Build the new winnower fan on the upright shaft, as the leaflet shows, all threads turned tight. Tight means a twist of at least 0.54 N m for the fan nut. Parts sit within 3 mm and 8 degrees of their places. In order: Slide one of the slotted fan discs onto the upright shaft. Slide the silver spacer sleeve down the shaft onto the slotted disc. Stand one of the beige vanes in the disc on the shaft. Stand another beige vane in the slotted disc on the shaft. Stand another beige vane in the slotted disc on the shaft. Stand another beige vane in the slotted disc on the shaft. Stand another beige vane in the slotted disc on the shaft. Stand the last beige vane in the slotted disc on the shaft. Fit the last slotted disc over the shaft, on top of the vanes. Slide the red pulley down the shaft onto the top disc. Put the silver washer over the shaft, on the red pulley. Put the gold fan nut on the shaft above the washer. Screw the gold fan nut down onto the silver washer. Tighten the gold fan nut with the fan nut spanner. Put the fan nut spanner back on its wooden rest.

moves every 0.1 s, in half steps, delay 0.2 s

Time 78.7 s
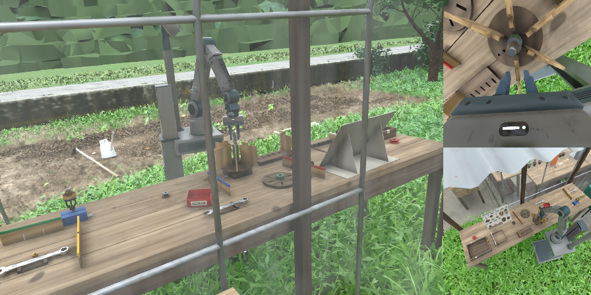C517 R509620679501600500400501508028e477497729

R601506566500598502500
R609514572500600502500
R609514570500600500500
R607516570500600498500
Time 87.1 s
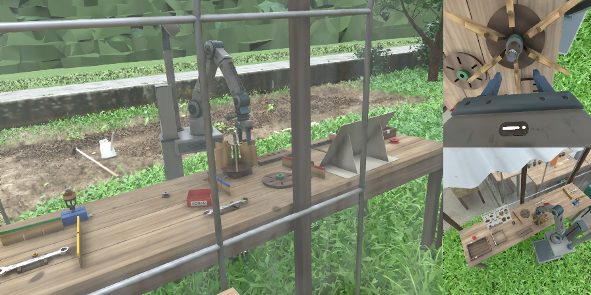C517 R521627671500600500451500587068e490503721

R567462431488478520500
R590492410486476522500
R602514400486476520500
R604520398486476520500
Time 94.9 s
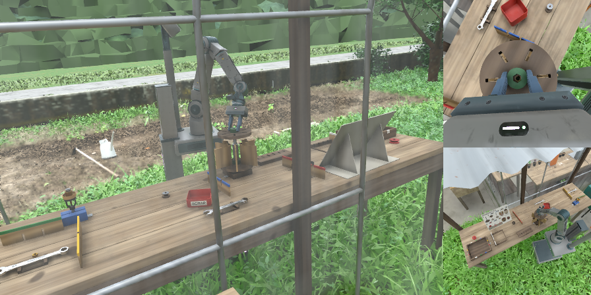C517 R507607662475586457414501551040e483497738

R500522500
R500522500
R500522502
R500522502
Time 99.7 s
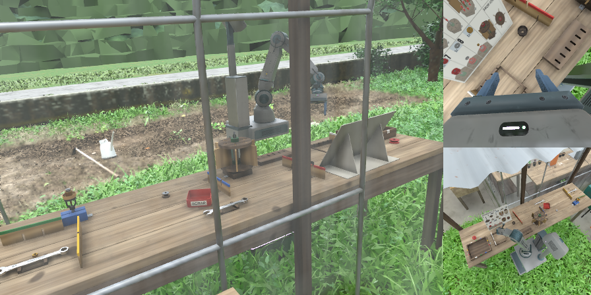C517 R639610730486586452404501528080e593497792

B542501513
B535501510
B527500507
B519500504
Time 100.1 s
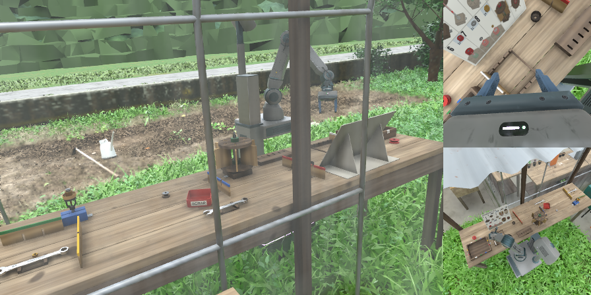C517 R658610744488586451403501524080e611497804

B511500502
hold
hold
hold
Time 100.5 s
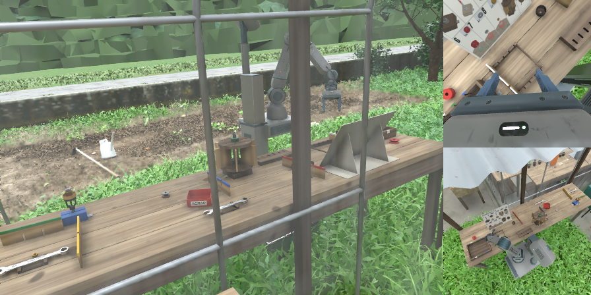C517 R664610748489586451403501523080e618497809

hold
hold
R532512499500490500500
R566524495500480500500
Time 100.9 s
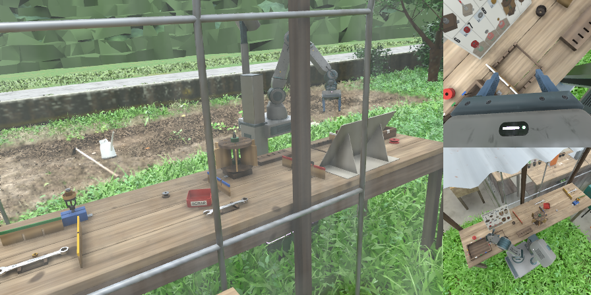C517 R664610748489586451403501523080e618497809

R606538494500470500500
R628544492500462500500
R640548492500458500500
R642550490500458500500
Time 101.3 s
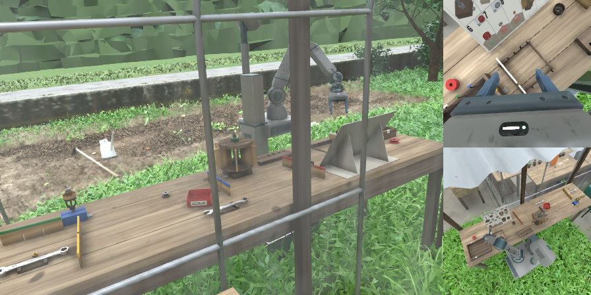C517 R678615747496586450400501508080e627500809

R642552492500456500500
R640550492500456500500
R642550492500456498500
R642550492500458498500
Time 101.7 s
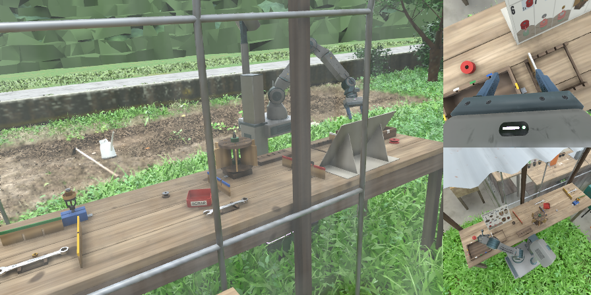C517 R706625746510586451402499479080e644511805

R642550494500456498500
R642550496500456500500
R640552494502456498500
R632556494502458498500
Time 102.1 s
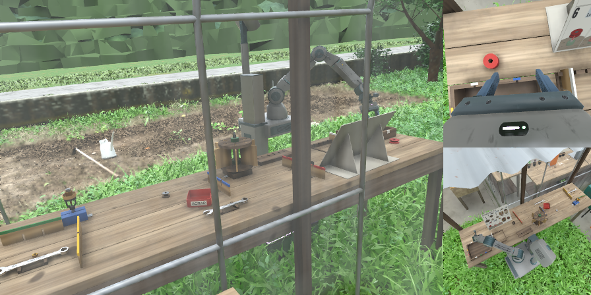C517 R734635745524587456412499452080e658525797

R596564496500462498500
R558566501500468498500
R524544502500480498500
hold
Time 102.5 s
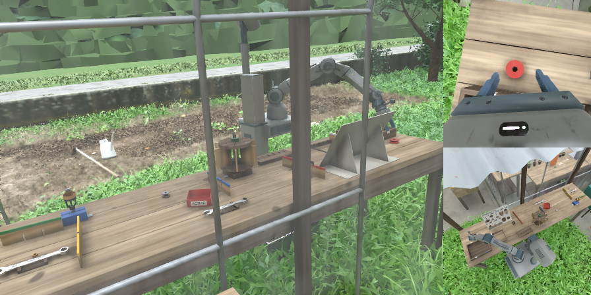C517 R757647744534587464428499430080e668543785

R500500500
hold
hold
R504522494500498500500
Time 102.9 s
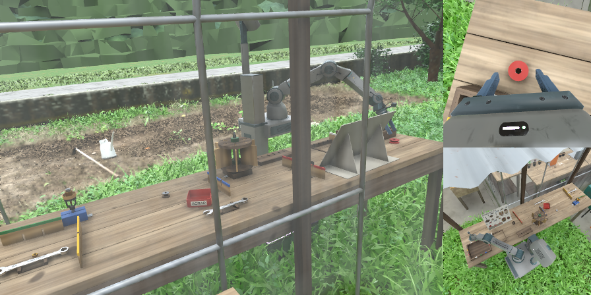C517 R759651744537587466433500426080e669548782

R510542488
R512560484500498502500
R514556484500498500500
R510546488
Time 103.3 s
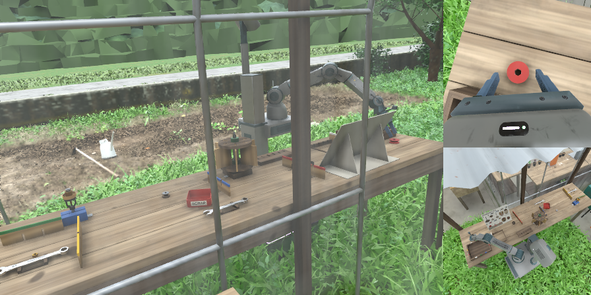C517 R760656743537587467433500425080e670551781

R508530492
R504516496
R500506500
hold
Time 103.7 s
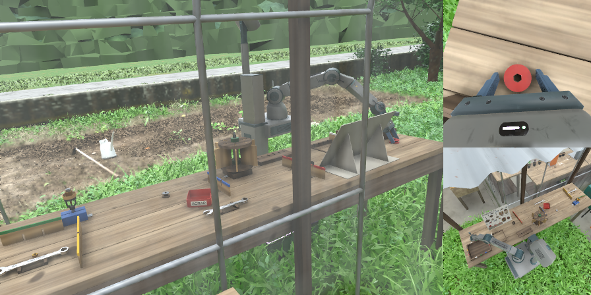C517 R762664741537587467434500425080e673560779

hold
hold
hold
R500498500
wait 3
